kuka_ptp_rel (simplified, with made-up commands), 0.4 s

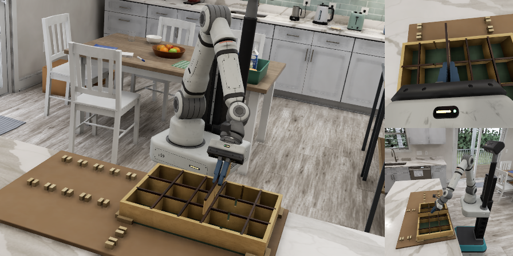R joints -50 17 120 107 -26 102, 485 359 151, 65 12 -75, 20 -98 1, 5. Torso joints 539. Base. Camera 1666 880 835, -82 -44 -38, -50 86 11

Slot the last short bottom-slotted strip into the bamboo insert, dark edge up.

PTP_REL {A1 -4.60, A2 4.27, A3 -3.98, A4 -2.02, A5 -3.23, A6 5.65}
GRIP(0.4)
